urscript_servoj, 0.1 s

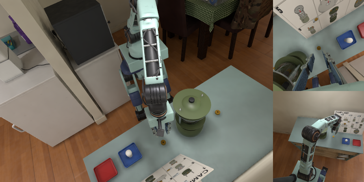R joints -4 37 -21 87 14 58 -16, 571 -107 999, 1 -1 -100, -9 -100 1, 36. Torso joints 394. Base. Camera 878 -192 1706, -63 7 -77, 34 92 -20
servoj([-0.0677, 0.6504, -0.3737, 1.5257, 0.2526, 1.0063, -0.2761])
rq_move(188)
set_torso([0.394])
set_base([0.000, 0.000, 0.0000])

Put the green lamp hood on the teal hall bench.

servoj([-0.0604, 0.5760, -0.3379, 1.4818, 0.1937, 1.1147, -0.4158])
